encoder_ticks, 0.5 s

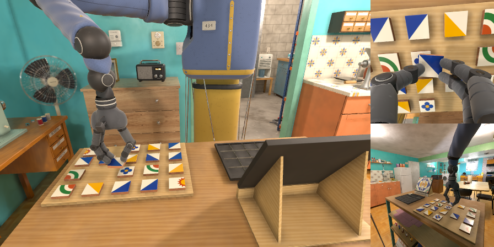R joints 98 50 -120 109 -65 -3 -129, 693 -335 932, 1 1 -100, 11 -99 -1, 28, tips 0 -26 177, 15 24 179, -15 24 178. Torso joints 833. Camera 1231 0 1296, -91 -15 -39, -16 99 -2
3160,2616,683,3287,1306,2011,576,28,0,-26,177,15,24,179,-15,24,178,833

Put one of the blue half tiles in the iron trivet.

3127,2498,732,3356,1278,1975,971,13,0,-11,172,15,11,174,-15,12,174,831
